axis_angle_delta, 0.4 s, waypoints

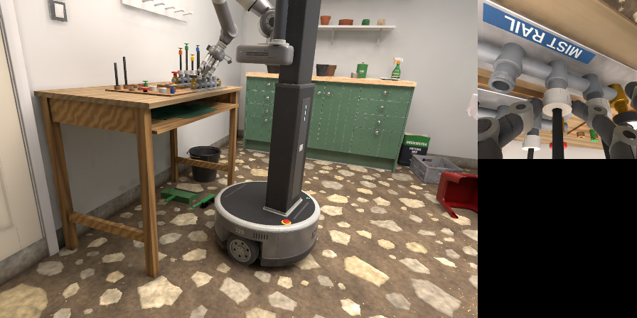R 496 -48 932, 39 32 -86, -58 81 4, 35, tips 0 -30 175, 30 94 176, 0 28 178, -30 96 176. Base. Camera -606 1357 999, 49 -81 -32, -85 -52 5

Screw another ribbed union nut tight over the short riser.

position: 0.3 -0.2 0.0; rotation: 0.00 0.01 1.00 37.5; gripper: 3.9; thumb: 0.0 -0.1 0.0; index: 0.0 0.2 -0.1; middle: 0.0 0.3 0.0; ring: 0.0 0.1 -0.1
base: 0.0 0.0 0.0
